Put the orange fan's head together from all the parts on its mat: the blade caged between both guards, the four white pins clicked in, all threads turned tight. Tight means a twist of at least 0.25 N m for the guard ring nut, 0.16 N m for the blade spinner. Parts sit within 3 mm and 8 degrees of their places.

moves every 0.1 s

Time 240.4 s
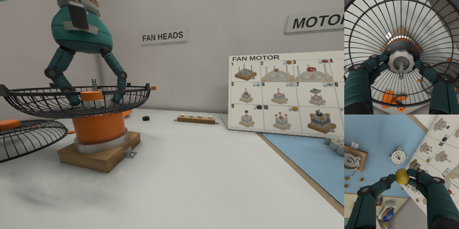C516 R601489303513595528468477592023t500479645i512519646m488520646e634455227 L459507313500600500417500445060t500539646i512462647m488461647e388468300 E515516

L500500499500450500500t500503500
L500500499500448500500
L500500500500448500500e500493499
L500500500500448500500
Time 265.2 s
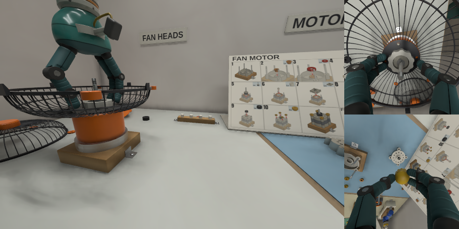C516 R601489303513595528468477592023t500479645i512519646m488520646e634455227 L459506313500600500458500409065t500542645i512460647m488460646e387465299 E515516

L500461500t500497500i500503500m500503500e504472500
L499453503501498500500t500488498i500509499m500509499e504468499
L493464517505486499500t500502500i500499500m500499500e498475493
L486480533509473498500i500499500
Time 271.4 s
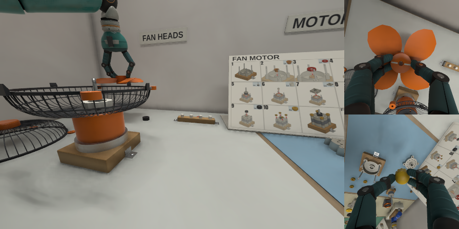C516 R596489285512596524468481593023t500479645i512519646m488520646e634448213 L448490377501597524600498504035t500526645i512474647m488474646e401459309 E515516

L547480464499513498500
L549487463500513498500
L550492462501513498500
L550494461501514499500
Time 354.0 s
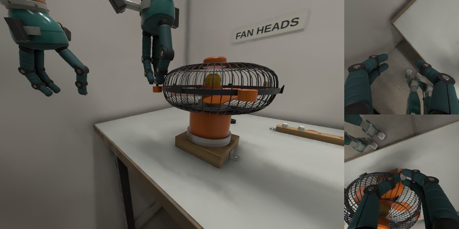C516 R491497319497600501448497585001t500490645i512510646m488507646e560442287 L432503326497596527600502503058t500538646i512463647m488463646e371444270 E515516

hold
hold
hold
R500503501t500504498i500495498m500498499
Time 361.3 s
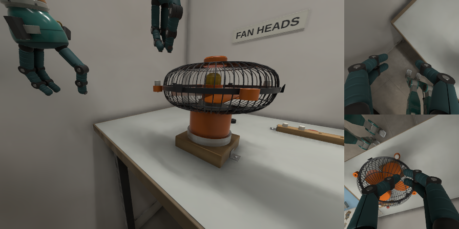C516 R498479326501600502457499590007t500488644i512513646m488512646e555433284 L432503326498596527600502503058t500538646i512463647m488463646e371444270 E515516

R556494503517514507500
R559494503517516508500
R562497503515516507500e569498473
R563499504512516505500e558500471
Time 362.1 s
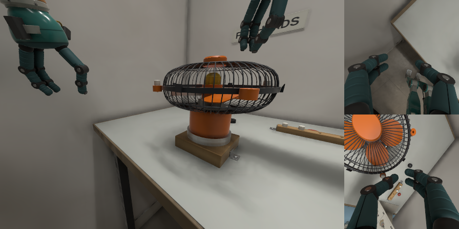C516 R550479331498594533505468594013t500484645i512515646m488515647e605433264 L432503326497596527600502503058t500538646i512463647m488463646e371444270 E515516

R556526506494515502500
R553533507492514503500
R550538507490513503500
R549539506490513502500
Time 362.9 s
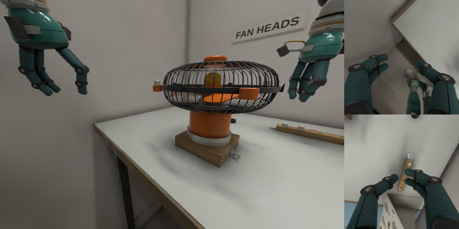C516 R593512336500600505544495590013t500484645i512515646m488515647e615449261 L432503326497596527600502503058t500538646i512463647m488463646e371444270 E515516

R534543505493509500500
R520544503496505500500
R508537501499502499500
R503525500
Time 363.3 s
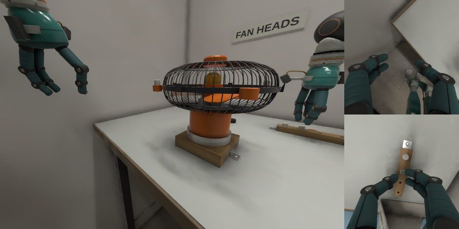C516 R601528337500600500551500586013t500484645i512515646m488515647e615458264 L432503326497596527600502503058t500538646i512463647m488463646e371444270 E515516

R500516500
R499513500500500500500
R499509500
R500504501
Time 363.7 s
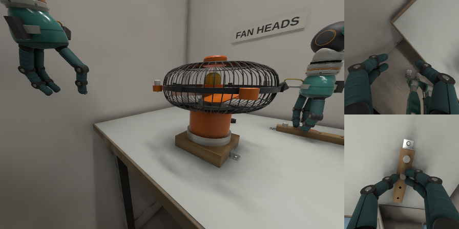C516 R601533337500600500551500586013t500484645i512514646m488514646e615461265 L432503326497596527600502503058t500538646i512463647m488463646e371444270 E515516

R500502500
hold
hold
Rm500502501
hold
Ri500502501
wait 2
R500501500t500505500i500496501m500497501
Rm500496500
R500501500t500505500i500495500m500495500
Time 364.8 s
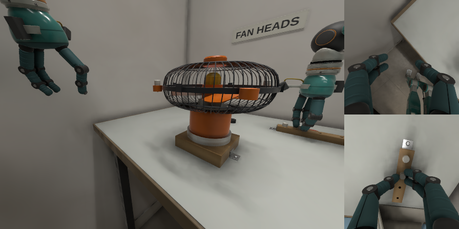C516 R601533337500600500551500586008t500487646i512512647m488512647e615461265 L432503326497596527600502503058t500538646i512463647m488463646e371444270 E515516

Rt500501500i500494500m500494500
Ri500496500m500495500
Ri500499500m500495500
R500500500t500504499i500497499m500499499e499496500
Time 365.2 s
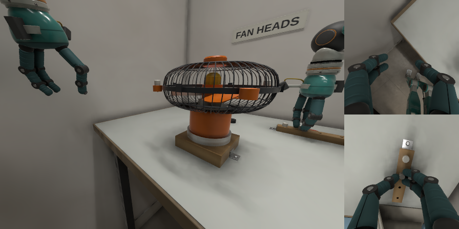C516 R601533337500600500551500586005t500487646i512510647m488507647e615461265 L432503326497596527600502503058t500538646i512463647m488463646e371444270 E515516

R500490499t500508497i500495498m500498498
R499476499t500509497i500494498m500497498
R495459500501501500500i500493497m500496498
R488449502503502500500
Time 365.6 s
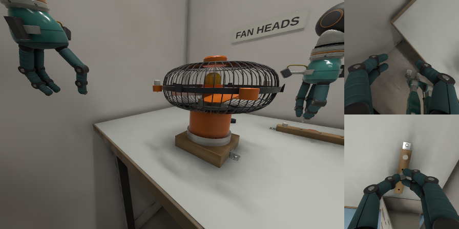C516 R599520337500600501551499586002t500490645i512510647m488507646e615456264 L432503326497596527600502503058t500538646i512463647m488463646e371444270 E515516

R473450504508505499500i500492497
R458457506512507499500e498475495
R449462508513508500500e494476498
R447465509513509501500
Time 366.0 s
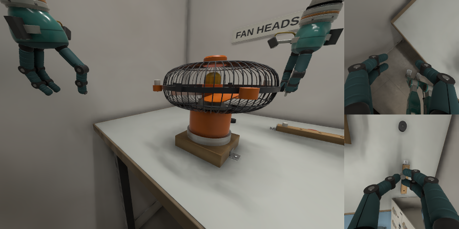C516 R581502340502598518560484579002t500489646i512510647m488506646e614446262 L432502326497596527600502503058t500538646i512463647m488463646e371444270 E515516

R446467510511510502500
R445469510507509503500
R445467511503509505500
R445467511500509506500e465484522
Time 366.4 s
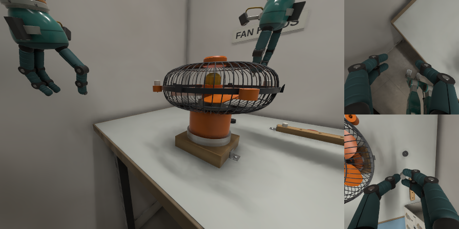C516 R558488345500596526571482568002t500489646i512510647m488506646e604440269 L432503326497596527600502503058t500538646i512463647m488463646e371444270 E515516

R445469511497509506500e457483524
R446472511495509505500e452485523
R450481511491508504500
R454490510488508502500
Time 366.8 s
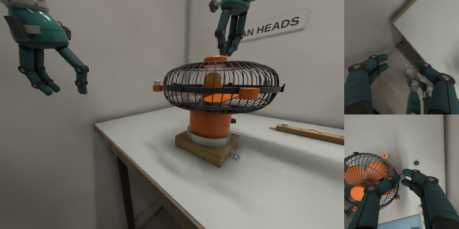C516 R536477349497599516580493559002t500489645i512510647m488506646e584434279 L432502326497596527600502503058t500538646i512463647m488463646e371444270 E515516

R458501510487507501500
R463518509488506500500m500498499
R471534507489505500500
R484535504494503500500
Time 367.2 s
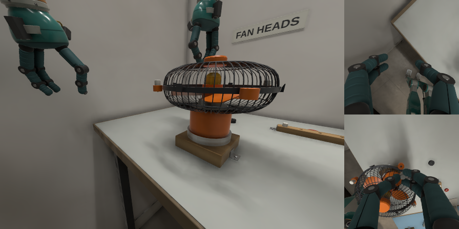C516 R521487351497600499585503553002t500490645i512510647m488506646e559440287 L432503326497596527600502503058t500538646i512463647m488463646e371444270 E515516

R495525502
R500512501
hold
R500500500500500500500
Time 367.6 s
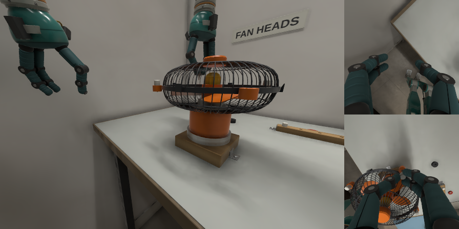C516 R520491352497600499585503553002t500490645i512510647m488506646e558443288 L432502326497596527600502503058t500538646i512463647m488463646e371444270 E515516

hold
hold
hold
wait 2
R500501500500500499500
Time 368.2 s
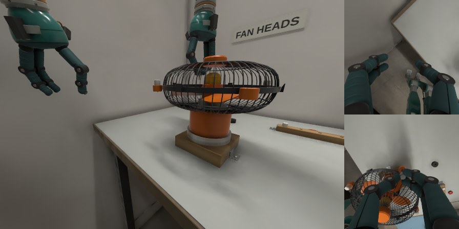C516 R520491352497600499585503553002t500490645i512510647m488506646e558443288 L432503326497596527600502503058t500538646i512463647m488463646e371444270 E515516

R499505499502501497500t500509496i500489495m500497499
R498510498504501495500m500496499e508496497
R499511499504500496500
R500510500t500509496
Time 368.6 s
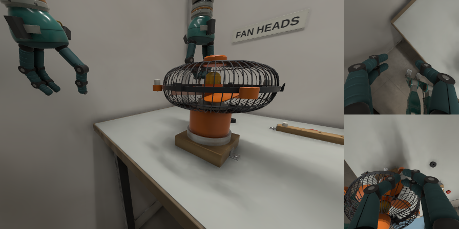C516 R520495351503600504585496552001t500490645i512510647m488506646e560442287 L432502326497596527600502503058t500538646i512463647m488463646e371444270 E515516

R500510500
R500510500
R500509500
hold
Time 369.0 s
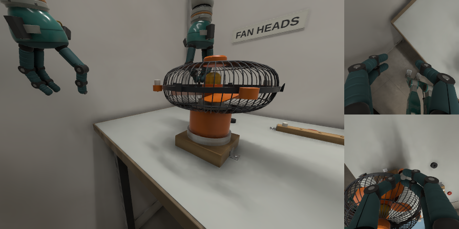C516 R520497351503600504585496552000t500491645i512510647m488505646e561444288 L432502326497596527600502503058t500538646i512463647m488463646e371444270 E515516

hold
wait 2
R501503501t500504499i500494498m500499500
R501502501t500499500i500499500m500500501
R501501501t500498500i500501500m500502500
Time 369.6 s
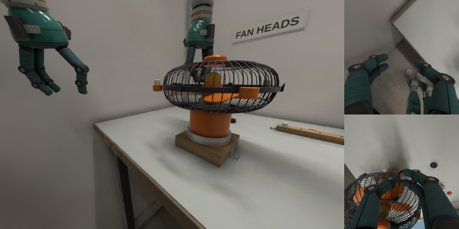C516 R520497351503600504585496552001t500490645i512510647m488505646e561444288 L432502326497596527600502503058t500538646i512463647m488463646e371444270 E515516

R502499501499500501500t500497500i500503500m500503500
R504493502497500504500t500497500i500504500m500505500
R506487503495500508500t500493500i500508500m500512501
R509488505494500508500t500492500i500506500m500512501
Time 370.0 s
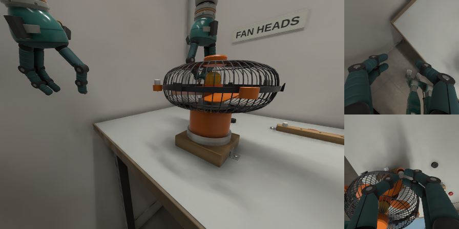C516 R522494352497600500585503552010t500485645i512514647m488510646e560444288 L432502326497596527600502503058t500538646i512463647m488463646e371444270 E515516

R511494506495500507500t500495500m500508500
R510498507496500505500i500501500m500504500
R508499505497500504500t500501500
R504500502
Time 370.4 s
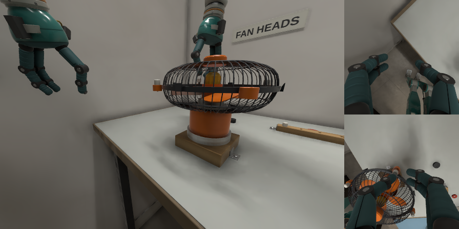C516 R525492354488599493585514552021t500480645i512518647m488518646e556446289 L432502326497596527600502503058t500538646i512463647m488463646e371444270 E515516

R502500501
hold
hold
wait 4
R500503500
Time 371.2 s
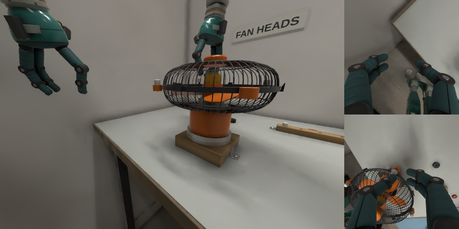C516 R526492355488599493585514552020t500481645i512518647m488518646e555446289 L432502326497596527600502503058t500538646i512463647m488463646e371444270 E515516

R500505501
R500507501
R500508500
R500508500
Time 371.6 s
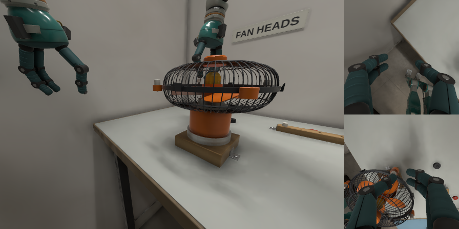C516 R526495355488599493584514552019t500482645i512518647m488518646e556448289 L432502326497596527600502503058t500538646i512463647m488463646e371444270 E515516

R501510500
R501513501t500499501
R501515501t500497501
Rt500496502
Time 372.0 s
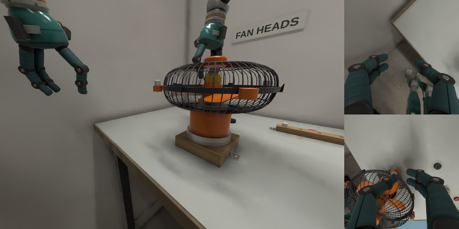C516 R526495355487599493584515552017t500484643i512518647m488518646e558448289 L432502326497596527600502503058t500538646i512463647m488463646e371444270 E515516

Rt500495503
Rt500494504
Rt500493504
Rt500492505
hold
R501514501t500491505
R500516501t500491505
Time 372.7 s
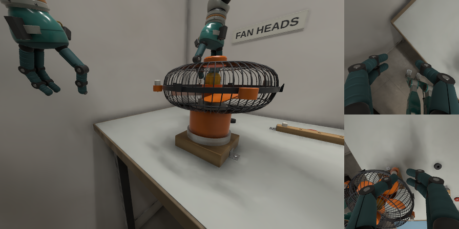C516 R526495355486599493584515551017t500484644i512518647m488518646e558448289 L432502326497596527600502503058t500538646i512463647m488463646e371444270 E515516

R500519501t500490505
hold
Rt500489505
hold
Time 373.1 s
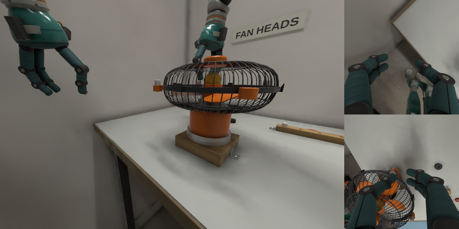C516 R526496355486599493584516551021t500480646i512518647m488518646e558449289 L432502326497596527600502503058t500538646i512463647m488463646e371444270 E515516

hold
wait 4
Rt500493503
R499511501t500500501i500498500
R499496500t500510497i500493498m500494498
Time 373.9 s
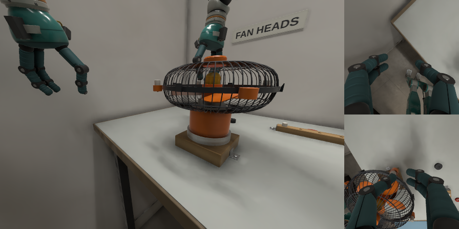C516 R526496355486599493584516551020t500481646i512517647m488518646e558449289 L432502326497596527600502503058t500538646i512463647m488463646e371444270 E515516

R503477500501499498500t500520491i500485494m500486495
R512457498506497498500t500527486i500480491m500480492
R523455494509495497500t500496502i500503502m500502502e535468488
R531475493511494496500t500487506i500509504
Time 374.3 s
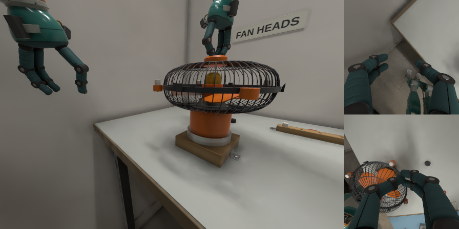C516 R533481354490600501582507557000t500495641i512508644m488508644e563440286 L432502326497596528600502503058t500538646i512463647m488463646e371444270 E515516

R535496493512494496500
R536507493512493496500
R540512491510492496500
R548523490508490495500e550507478
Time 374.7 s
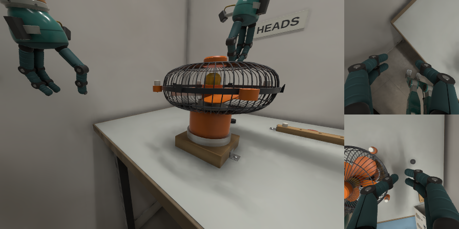C516 R550484351495598517575492565013t500484645i512515646m488515647e588438279 L432503326498596527600502503058t500538646i512463647m488463646e371444270 E515516

R554534490503489495500e544512479
R555540490497489496500
R553542491493489497500
R552543492492489497500
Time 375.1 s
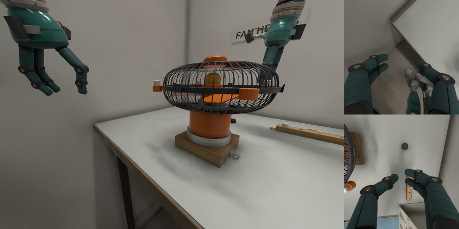C516 R573501347498599513563491577013t500484645i512515646m488515647e603445271 L432503326497596527600502503058t500538646i512463647m488463646e371444270 E515516

R551543493491489497500
R550544493491490498500e509521498
R541546494492492499500e505520500
R525547496495495499500
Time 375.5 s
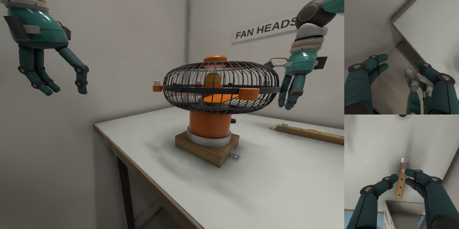C516 R592520344499600501552500585013t500484645i512515646m488515647e608454270 L432503326497596527600502503058t500538646i512463647m488463646e370444270 E515516

R511541498498497499500
R504529499
R500518500
R499514500
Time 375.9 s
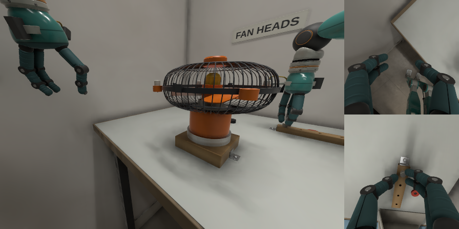C516 R594531343500600500551500586013t500484645i512515646m488515647e608461271 L432503326497596527600502503058t500538646i512463647m488463646e371444270 E515516

R500510501
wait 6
Rm500502500
hold
Ri500501501m500502501
hold
Rt500505500i500496500m500496500
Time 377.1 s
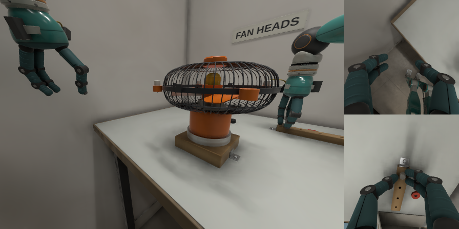C516 R594533344500600500551500586014t500484645i512515647m488515647e608462271 L432503326497596527600502503058t500538646i512463647m488463646e371444270 E515516

Ri500495500m500495500
hold
Rt500499500i500495500m500495500
Rt500500499i500498500m500495500
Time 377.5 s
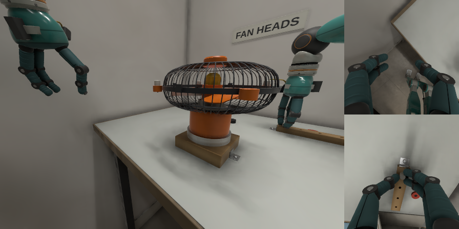C516 R594533344500600500551500586007t500487646i512511647m488511647e608462271 L432503326497596527600502503058t500538646i512463647m488463646e371444270 E515516

Ri500500499m500495500
Rm500495500
Rt500503499i500497499m500499499
Rt500506498i500494499m500497498
